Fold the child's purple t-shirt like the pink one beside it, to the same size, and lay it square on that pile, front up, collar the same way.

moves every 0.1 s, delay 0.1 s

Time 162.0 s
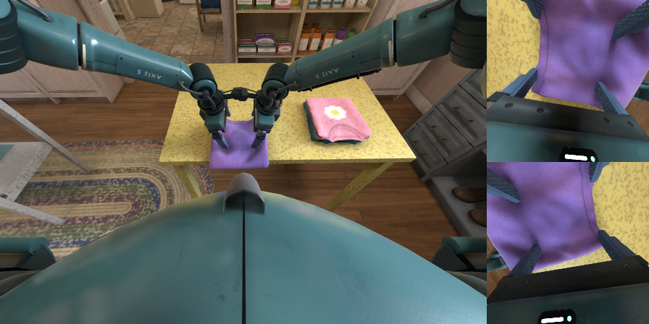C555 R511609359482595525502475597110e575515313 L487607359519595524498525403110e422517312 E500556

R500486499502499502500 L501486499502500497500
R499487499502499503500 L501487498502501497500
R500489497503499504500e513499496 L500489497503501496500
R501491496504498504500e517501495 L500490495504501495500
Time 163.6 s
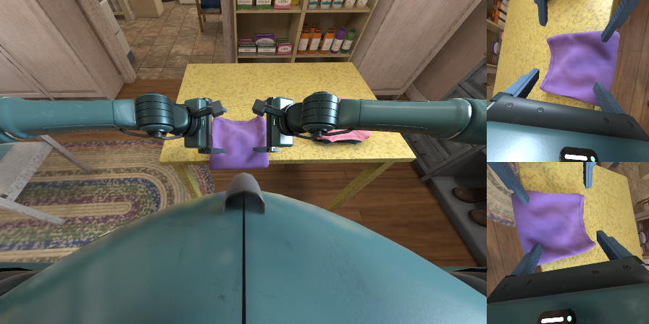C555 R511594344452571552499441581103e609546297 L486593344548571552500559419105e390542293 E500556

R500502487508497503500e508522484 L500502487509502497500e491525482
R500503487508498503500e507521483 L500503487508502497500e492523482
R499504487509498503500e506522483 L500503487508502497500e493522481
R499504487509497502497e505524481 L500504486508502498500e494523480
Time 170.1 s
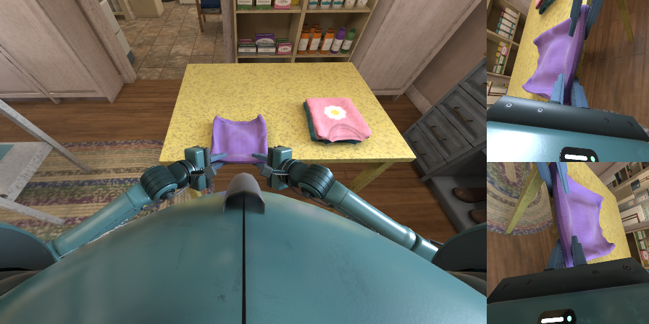C555 R510616334442551563499422562015e600597253 L486614334557550565501579439013e399594249 E500556

R501497503501500501493 L500500500500500500494
R500501501500500500493 L500501500500500500495
R500501500500500500495 L500501500500500500495
R500501500500500500495
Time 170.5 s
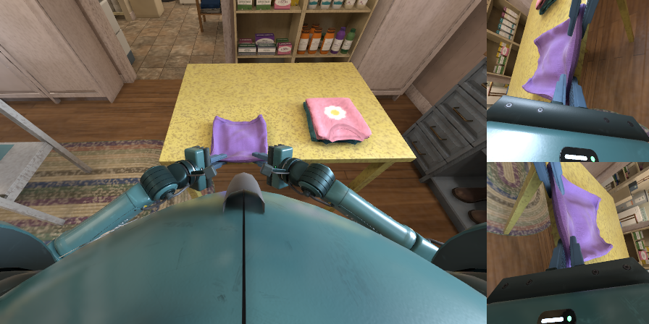C555 R510615334441550564499421561010e600597253 L486614334557550566501579439008e399594248 E500556

R501501500500500500495
hold
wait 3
R500495500498500499500 L499495500499500500500
R500489500 L499489499498500500500
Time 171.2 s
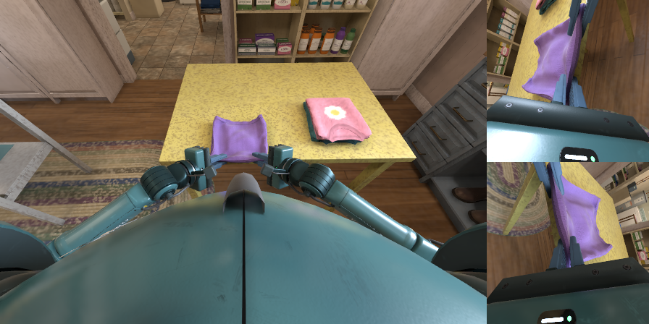C555 R510615334441550564499421561009e600596253 L486614334557550566501579439008e399595248 E500556

R500486500497500500500 L500485499497500500500
R500485499497500500500 L500485500497500500500
R500485499497500500500 L500485500497500500500
R500484500496500500500 L500485500496500500500
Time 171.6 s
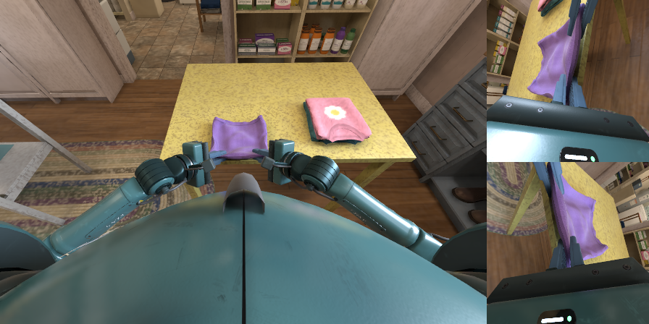C555 R510610334442553562499423564009e600596256 L486608334557552563501577436008e398594251 E500556

R500483500495500500500e502494514 L500483500495500500500
R500484499494500500500e502493515 L500483499495500500500
R500484498494500500500e500494516 L500483499494500501500
R500482498493500500500 L500483499493500500500
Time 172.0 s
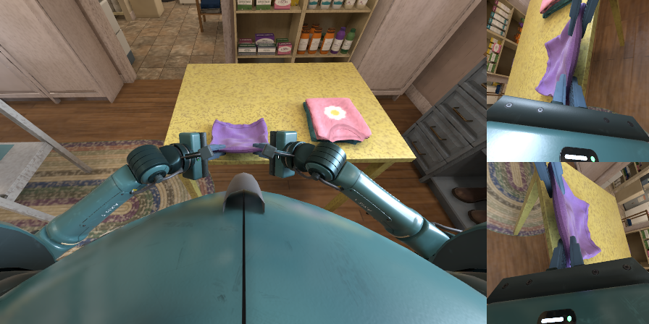C555 R510603334442557558499428570009e600594261 L486601334557557560501572431008e398592256 E500556

R501482499492500500500 L500483499492500500500e501493521
R500482499491500500500 L500482499491500500500e502492523
R500481498491500500500 L501482499490500500500e504492522
R501481498491500500500 L501482498490500500500e505492522
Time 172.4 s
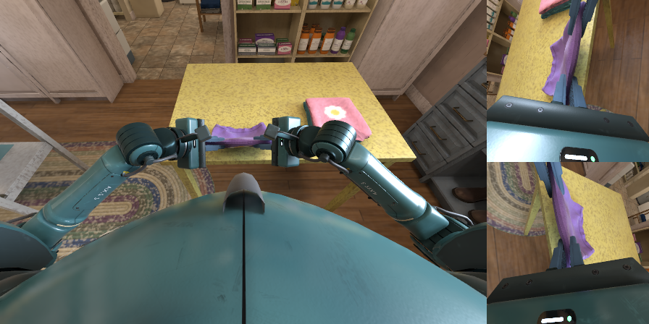C555 R510594334442564551499437578009e599591270 L486593333557563553501563422008e399589265 E500556

R501482498490499500500 L500482498491500500500
R501482498490499500500 L500481498491500500500
R500481497491500500500 L500481498491500500500
R501480497491500500500 L501481497491500500500
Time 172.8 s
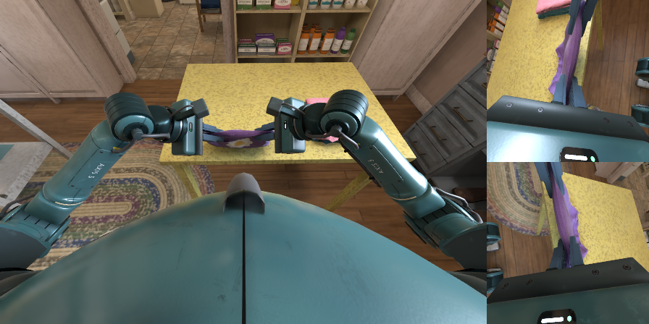C555 R510586333442570541498449586009e597587278 L486585332557570543502551414008e401586274 E500556

R501480496490500500500 L501481497490500500500
R501480495490500500500 L501480496490500500500
R501480495490500500500 L500480495490500500500
R501480494490500499500 L501480494490500500500
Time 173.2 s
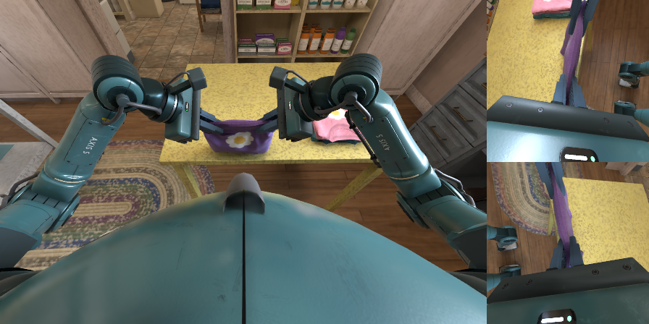C555 R511577331442576530499462593009e594583287 L487576331557575533502538408008e405582284 E500556

R501480494491500499500 L501481494490500500500
R501482493491500500500 L501482494491500500500
R501483493491500500500 L501483493492500500500
R502484493493500500500e501485511 L501484493492501500500e501484513
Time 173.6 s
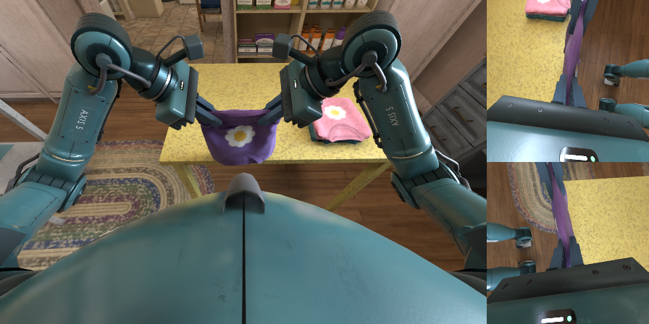C555 R511569328442580519499476597008e590577294 L487567328557579521502525403008e408577291 E500556

R501485492494500500500e508481509 L501485493493501500500e494479512
R501486491494500500500e510479508 L501486492494500500500e492479509
R501487491494499500500e510480507 L500487491494500500500e492481507
R501487491494499500500e510481506 L500488490494500500500e496484507
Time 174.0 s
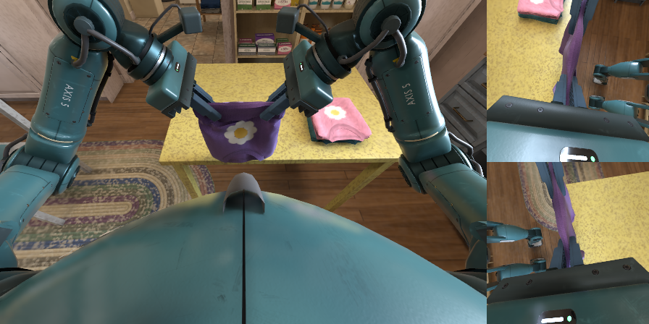C555 R511562325443581511499486599008e592569298 L488560325557581513502514401008e407569296 E500556

R501488489494500500500e509482504 L501488489495500500500e496485506
R502488489495500500500 L501489489495500500500e493483504
R502489488496500500500e497497503 L501490488495500500500e496486504
R501490487496500500500e495500503 L501490487496500500500e493483503
